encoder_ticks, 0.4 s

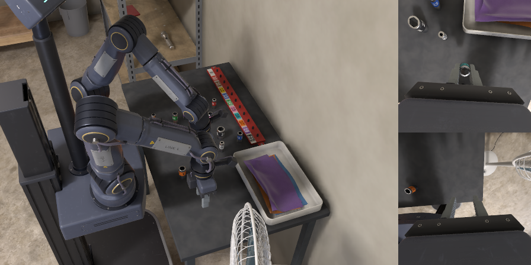R joints -20 -1 -35 124 -25 55 0, 308 -324 169, 0 0 -100, -1 -100 0, 40. L joints -56 50 -17 98 -17 39 56, 416 -90 103, 22 0 -97, 0 -100 0, 22. Torso joints 504. Base. Camera 44 -1061 1225, 23 67 -70, 94 -33 0
1816,2031,1651,3454,1762,2675,2050,40,1408,2616,1855,3168,1860,2487,2683,22,504,0,0,2048

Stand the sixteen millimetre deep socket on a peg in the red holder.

1816,2031,1651,3455,1762,2675,2050,40,1514,2596,1855,3137,1847,2495,2582,12,504,0,0,2048
